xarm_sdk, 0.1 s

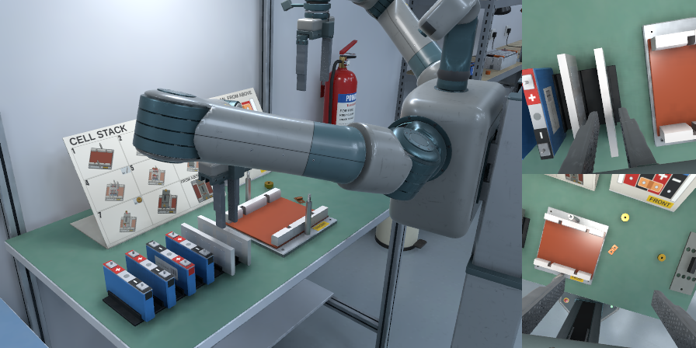R 430 -101 1228, 0 0 -100, 0 -100 0, 128. L 466 258 953, 0 0 -100, -16 -99 0, 30. Base. Camera -142 1063 1510, 49 -77 -40, -84 -54 1
right.set_servo_cartesian([430.5, -100.6, 1227.6, 180.0, 0.1, 0.0])
right.set_gripper_position(850)
left.set_servo_cartesian([466.2, 257.7, 952.7, -179.9, -0.2, -9.3])
left.set_gripper_position(197)
base.move(0.0, 0.0, 0.0)

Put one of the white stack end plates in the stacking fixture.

right.set_servo_cartesian([430.8, -100.6, 1227.5, 180.0, 0.2, 0.0])
left.set_servo_cartesian([466.9, 258.1, 921.8, -179.9, -0.2, -9.3])
base.move(-0.1, 0.1, 0.0)
